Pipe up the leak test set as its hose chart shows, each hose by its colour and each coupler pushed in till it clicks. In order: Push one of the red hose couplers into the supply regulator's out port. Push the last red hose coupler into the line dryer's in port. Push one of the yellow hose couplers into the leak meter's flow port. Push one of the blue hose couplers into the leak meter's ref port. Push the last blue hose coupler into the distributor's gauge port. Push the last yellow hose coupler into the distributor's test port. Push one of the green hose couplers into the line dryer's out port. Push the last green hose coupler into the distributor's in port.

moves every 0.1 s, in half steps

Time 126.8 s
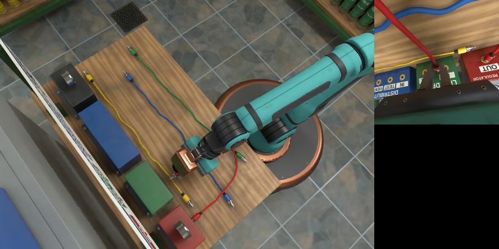C570 R511735288444572459560500420015

R501508465500488498500
hold
hold
hold
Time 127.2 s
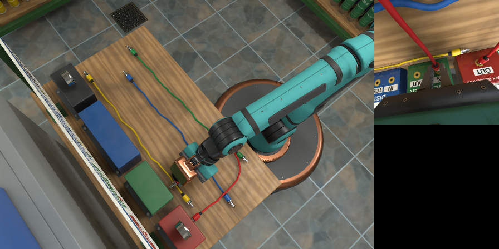C570 R511737284446572456564500423015

hold
hold
hold
hold
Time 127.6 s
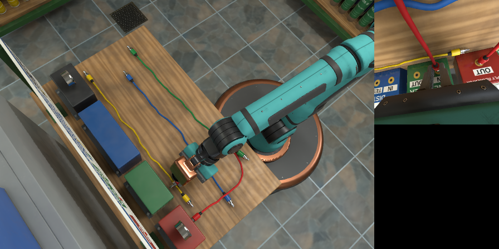C570 R511737284447572456564500423015

hold
R494500497
R489500493498498502500
R485500492
R487498492
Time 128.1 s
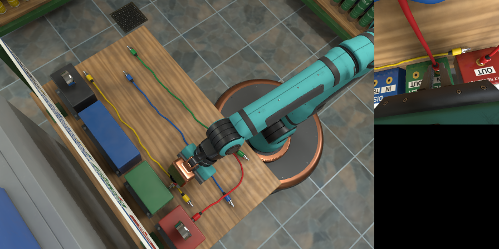C570 R509737283447571455564500424015

R486498490
R486498490
R486498488
R484498488
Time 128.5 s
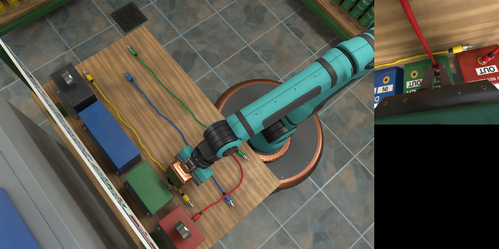C570 R507737281447571455565500424015

R482498486
R482498486
hold
hold
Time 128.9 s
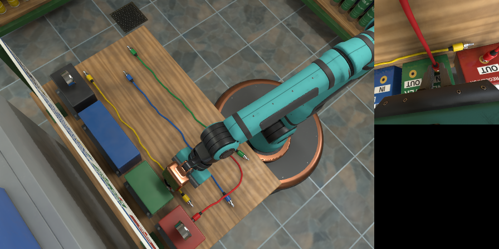C570 R506737280447572455565500424015

hold
R498498498
R502498502
R505498503
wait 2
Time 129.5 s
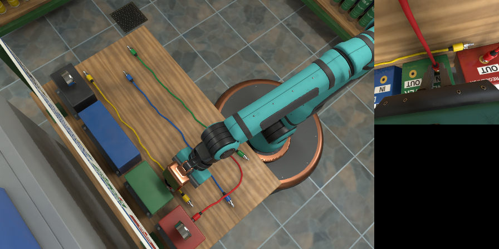C570 R506737280446571455565500424015

hold
hold
R502498502500500500523
R500498500
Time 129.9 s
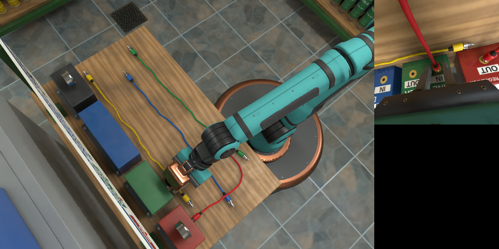C570 R506737280446571455564500424037

hold
hold
hold
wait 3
R507492507
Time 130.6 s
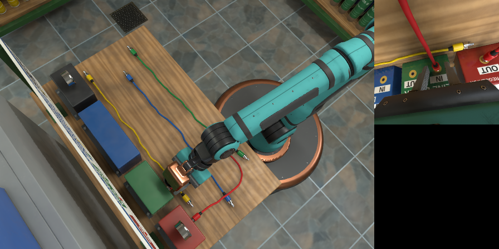C570 R506737280446571455564500424038

R514484512
R520474526500502500500
R518468542500506500500
R505466564500516500500
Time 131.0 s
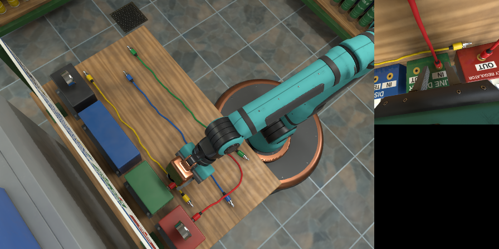C570 R508733284446571456563500422038

R487468583498524500504
R459476601498534500500
R435484614496542501500
R418492622496548501500
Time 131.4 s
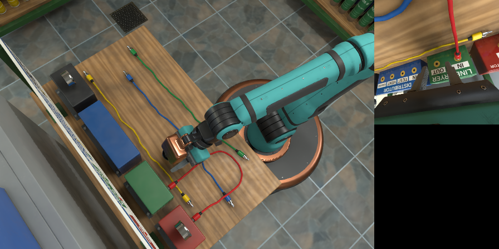C570 R503730297440571463551499414042

R411498627496552501504
R407498628498552500500
R405498630498554502503
R405498630498554502500
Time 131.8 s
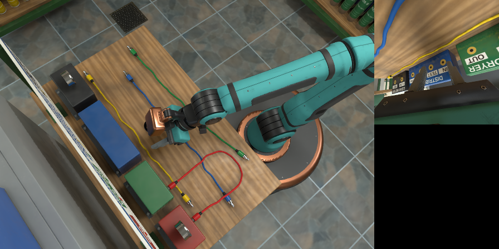C570 R489730316432570479526496404049

R407500630498554502500
R407498630496554503500
R407498628499554504505
R407498628499552504500
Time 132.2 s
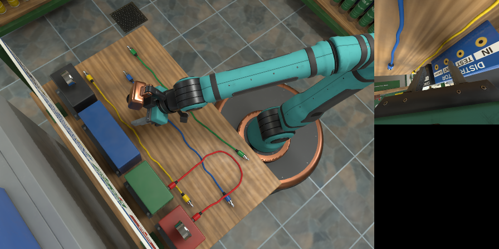C570 R474730336428570498498494400054

R407498628499552504500
R407498630499552504500
R407498628499554504504
R410500623499552504500
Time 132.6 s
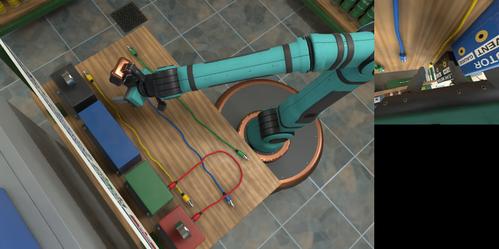C570 R458730358430569519467492406058

R411504617499550504500
R415510603501546506500
R419518584501542504500
R429526558501534504500
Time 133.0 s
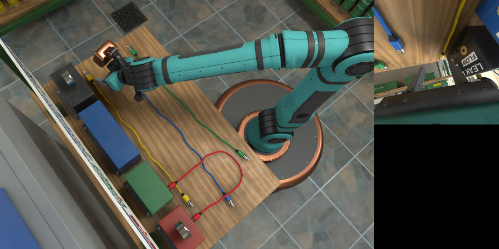C570 R444733374435568535446491417058

R439528539501526504500
R455524522502518502500
R469518512502512502500
hold
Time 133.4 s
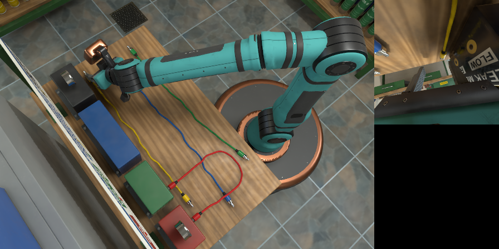C570 R437737378439567541438491422058

hold
hold
hold
R500502500
R498506500
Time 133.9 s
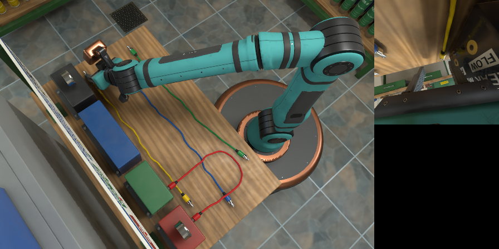C570 R436737378439567542437491423058

R494514501
R492520501498500500500
R490524499
R490524499
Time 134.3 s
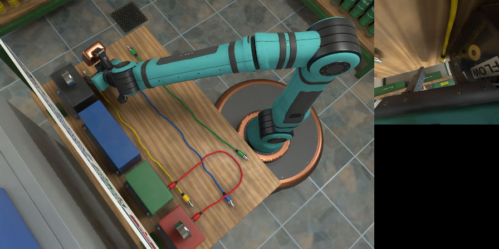C570 R435740378439567542437490423058

R492520499
R496516501502498500482
R505512507509496495500
R512508513514492488500
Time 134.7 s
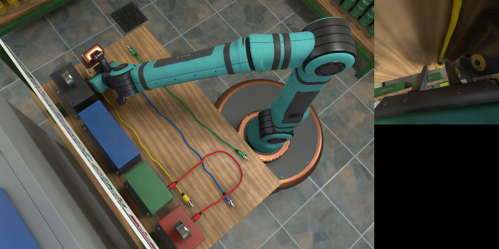C570 R434744378439567542438491422040

R512504513514492488500
hold
hold
R504498501502500500482
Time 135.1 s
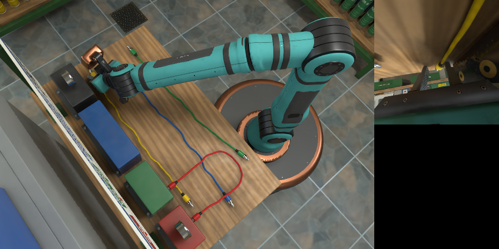C570 R435745379441568544440500420040

hold
hold
hold
hold
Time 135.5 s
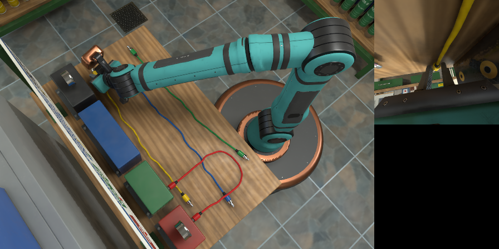C570 R435745379441567544440500420022

R502498500500500500490
R502498500500500500490
R502498500500500500492
R502498500500500500492
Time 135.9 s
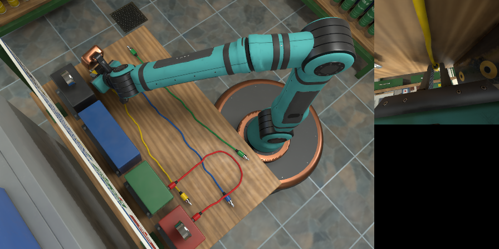C570 R435745379441567544440500420016

R502498500500500500492
hold
hold
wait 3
R504492499500496500500
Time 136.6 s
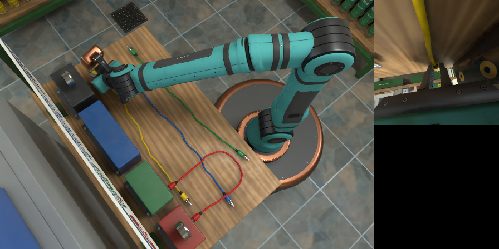C570 R435745379441567545440500420015

R506486497500492500500
R509476495500482502500
R513468492500474502500
R515466490498464500500
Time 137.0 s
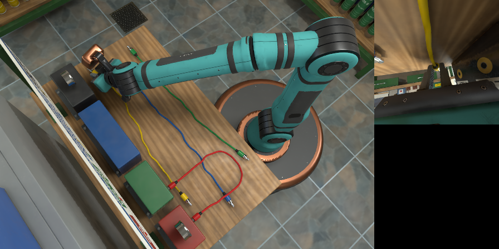C570 R436742379438567540446500416015

R518470487498458500500
R518476485498452500500
R518480485500450502500
R518486487500452502500
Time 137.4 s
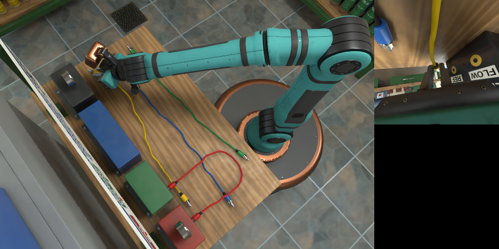C570 R438739376430568523468500405015

R516488488500456502500
R516492488500458500500
R514492488500460500500
R516492488500458500500
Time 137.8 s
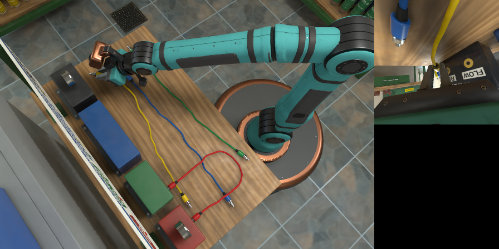C570 R441738375427568507490500400015

R516490486500456502500
R518490485500452502500
R518490483498450502500
R518492483498448502500
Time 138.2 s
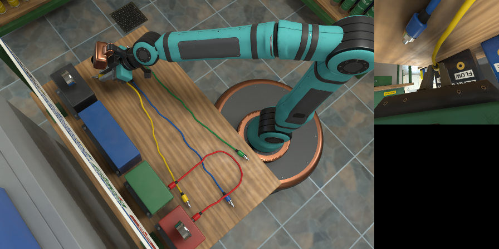C570 R443737372427568489515500401015

R518492481498448502500
R517492479500448502500
R515492476500448502500
R510492472500450500500
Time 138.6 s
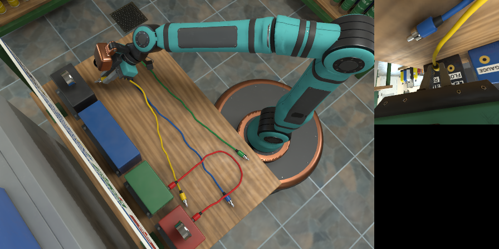C570 R445737369433567470541500409015

R506496469498454500500
R500500468498460500500
R498500474500468500500
R497498480500478500500
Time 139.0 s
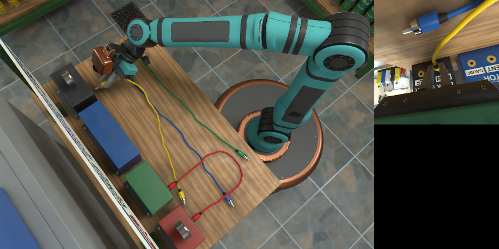C570 R445737365441567455561500421015

R500498488
hold
hold
R502496500500498500500
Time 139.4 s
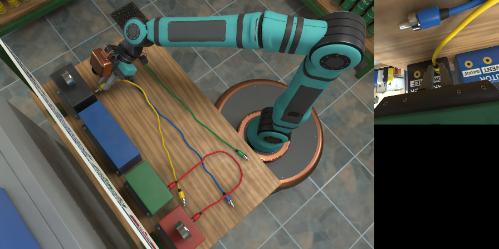C570 R445737363444567452565500424015

R502496500
hold
hold
hold
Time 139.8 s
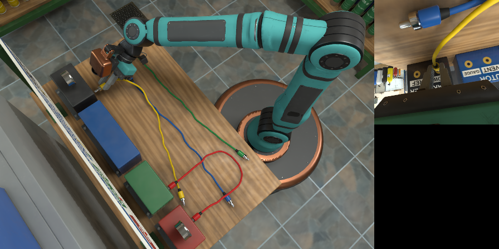C570 R445737363444567452565500424015

hold
hold
hold
R499498496
